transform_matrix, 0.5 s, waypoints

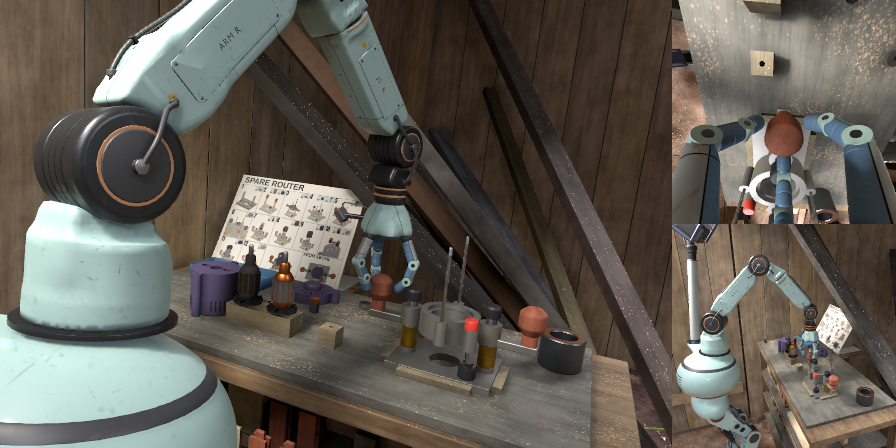R 398 -282 148, 0 0 -100, 73 -69 0, 52, tips 0 -34 146, 29 17 147, -30 17 147. Base. Camera -543 -317 422, 97 13 -18, 15 -98 9
matrix: 0.686 0.728 0.003 0.398 0.728 -0.686 -0.001 -0.282 0.001 0.003 -1.000 0.148; gripper: 0.052; thumb: 0.000 -0.034 0.146; index: 0.029 0.017 0.147; middle: -0.030 0.017 0.147
base: 0.000 0.000 0.000

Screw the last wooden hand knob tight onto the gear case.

matrix: -0.294 0.956 0.004 0.398 0.956 0.294 0.002 -0.282 0.001 0.004 -1.000 0.148; thumb: 0.000 -0.033 0.147; index: 0.029 0.016 0.147
